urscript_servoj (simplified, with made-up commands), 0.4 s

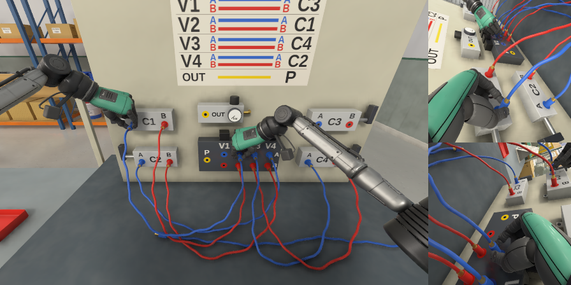R joints 75 25 -51 64 83 -66 -76, 675 -90 170, 50 2 -86, -3 100 0, 2, tips 15 34 124, 16 58 126, 7 45 62, -10 43 55, -22 43 50. L joints 97 44 -69 56 109 -72 -87, 675 272 288, 53 2 -85, -5 100 0, 1, tips 16 -36 124, 16 -59 125, 7 -45 62, -10 -43 55, -22 -42 50. Torso joints 272. Base. Head 0 22. Camera 135 0 506, 89 0 -46, 0 -100 0
right: servoj([1.3161, 0.4380, -0.8969, 1.1166, 1.4467, -1.1579, -1.3180])
right: rq_move(249)
right: set_thumb([0.015, 0.034, 0.124])
right: set_index([0.016, 0.058, 0.126])
right: set_middle([0.007, 0.045, 0.062])
right: set_ring([-0.010, 0.043, 0.055])
right: set_little([-0.022, 0.043, 0.050])
left: servoj([1.6944, 0.7615, -1.2039, 0.9817, 1.9008, -1.2590, -1.5185])
left: rq_move(253)
left: set_thumb([0.016, -0.036, 0.124])
left: set_index([0.016, -0.059, 0.125])
left: set_middle([0.007, -0.045, 0.062])
left: set_ring([-0.010, -0.043, 0.055])
left: set_little([-0.022, -0.042, 0.050])
set_torso([0.272])
set_base([0.000, 0.000, 0.0000])
set_head([0.0021, 0.3833])

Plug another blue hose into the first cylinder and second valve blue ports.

right: servoj([1.3179, 0.4346, -0.8973, 1.1107, 1.4468, -1.1579, -1.3206])
right: rq_move(255)
right: set_thumb([0.017, 0.052, 0.118])
right: set_index([0.019, 0.040, 0.119])
right: set_ring([-0.010, 0.044, 0.055])
right: set_little([-0.022, 0.042, 0.050])
left: servoj([1.6854, 0.7859, -1.2003, 1.0208, 1.8994, -1.2507, -1.5043])
left: rq_move(255)
left: set_thumb([0.019, -0.072, 0.106])
left: set_index([0.023, -0.025, 0.106])
left: set_ring([-0.010, -0.043, 0.056])
left: set_little([-0.021, -0.041, 0.051])
set_base([0.000, 0.000, -0.0002])
